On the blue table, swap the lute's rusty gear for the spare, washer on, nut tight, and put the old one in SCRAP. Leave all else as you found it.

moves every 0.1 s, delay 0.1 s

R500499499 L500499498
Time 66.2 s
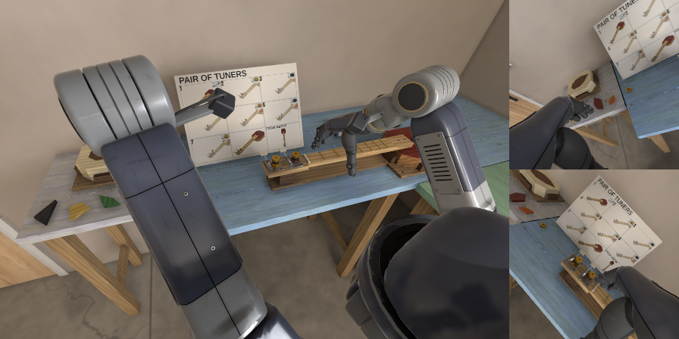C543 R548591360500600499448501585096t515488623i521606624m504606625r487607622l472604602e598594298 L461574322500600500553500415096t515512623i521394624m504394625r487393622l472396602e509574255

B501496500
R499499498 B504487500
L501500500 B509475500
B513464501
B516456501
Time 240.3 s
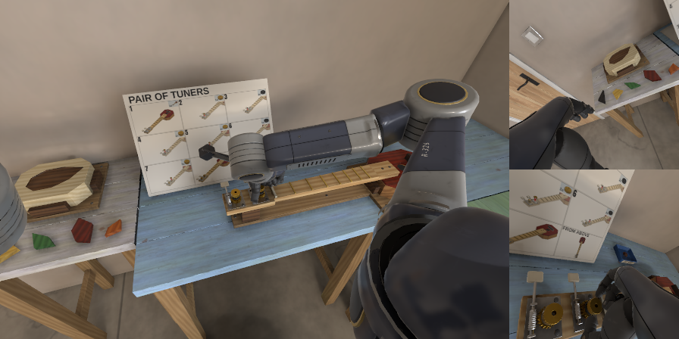C543 R505616356500600499517501599018t517524606i517571608m506544574r490541564l479539558e578548331 L366574263500600500552500415096t515512623i521394624m504394625r487393622l472396602e432542284

R500499500501450501500r500500502l500500501e546499465
R500499500501454500500
R500499500500457500500
R500499501500463501500
R500499501501467502500
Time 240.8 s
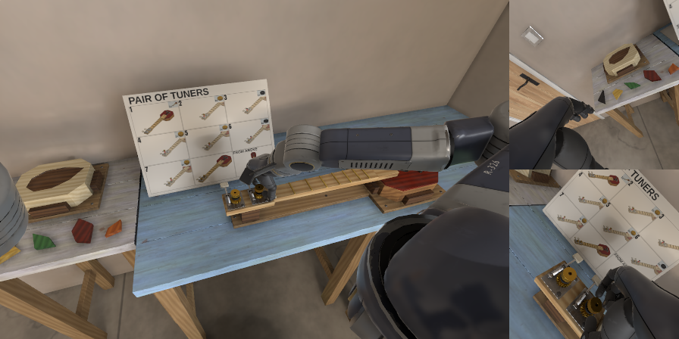C543 R505616357502600499436501577018t517524606i517571608m506544574r490541566l479539559e595547316 L366574263500600500552500415096t515512623i521394624m504394625r487393622l472396602e432542284

R499499501500468501500
R499499501500468500500
R499499500501468501500e504543501
R499499499501467501500e497559505
R500499499500461500500e484559513
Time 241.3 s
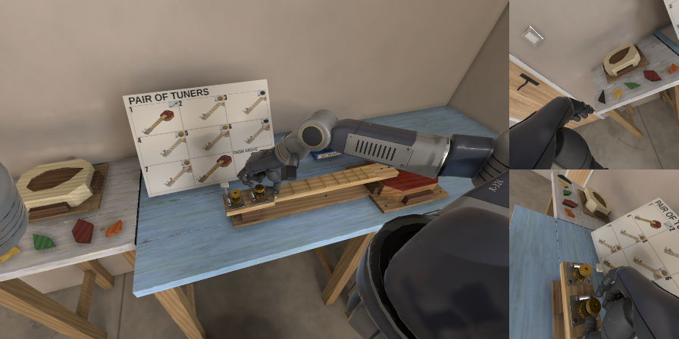C543 R504616357500600500403500525018t517524606i517571608m506544574r490541566l479539559e597564315 L366574263500600500552500415096t515512623i521394624m504394625r487393622l472396602e432542284

R499500499500452499500t500501500i500499500
R498501498500447499500t501505500i501495500
R498500498501446499500
R499499498501448499500i501495500e460493532
R499499498500453499500i500495500
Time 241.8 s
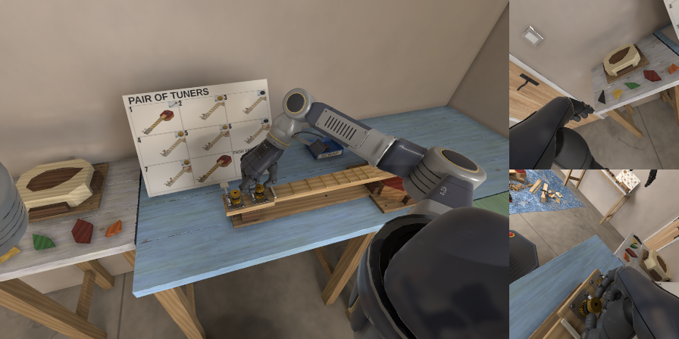C543 R504616357500600500424500435011t517528606i518566608m506544574r490541566l479539559e580574329 L366574263500600500552500415096t515512623i521394624m504394625r487393622l472396602e432542284

R499499498500464499500t500501500
R500499499500477499500t500499500i500499499e480491512
R501499499501492499500t499500499i500497498
R501499499501505500500t499503498i501494497m500500497r500500497l500500498
R501500500500520500500t500506498i501492497l501500497
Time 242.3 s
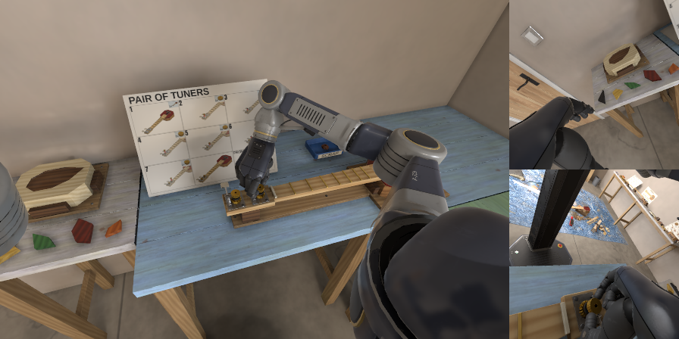C543 R504616357500600500450500413010t517528606i518564608m506544573r490541565l479539559e573571334 L366574263500600500552500415096t515512623i521394624m504394625r487393622l472396602e432542284

R501500500500534500500i501493497m500500497r500500497
R502499500500544500500t501506498i501492497m500500497r500500497l501501497e534506477
R502499500500551500500m500500497
R502499500500553500500t502506498m500500497r500500497l500500498e536501469
R502499500500553501500m500500497r500500497l500500498
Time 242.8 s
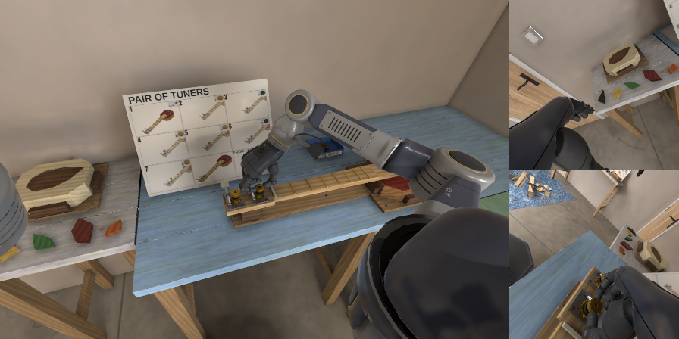C543 R504616357501600500402501479008t517530606i518563608m506544568r490541561l479540555e590574321 L366574263500600500552500415096t515512623i521394624m504394625r487393622l472396602e432542284

R502499500501550501500m500500497l500500498e526487475
R502498499501545501500m500500497r499501497l500501498
R501499498500542501500e510486490
R501499498500540501500m500501498l500501499
R501499498500539500500
